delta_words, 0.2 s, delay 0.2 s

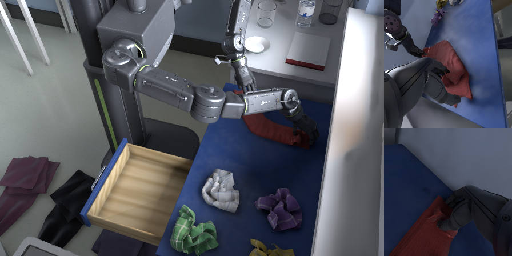R 375 1087 860, 0 100 -1, 95 0 -32, 45, tips 13 11 104, 18 68 105, 4 68 105, -10 68 102, -23 69 92. L 177 1087 1086, 13 99 5, -36 0 93, 58, tips 13 -4 104, 18 -75 106, 3 -75 105, -11 -75 103, -23 -74 92. Base. Camera 1217, -2 77 64, 100 3 0

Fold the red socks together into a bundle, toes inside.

R right 3 down 1 open 1t500500500m500500500r499499499l500500500 L left 2 down 1 away 7 tipaway 0 open 1t500500500i500500500m500501499r500500500l499497499 B500500500
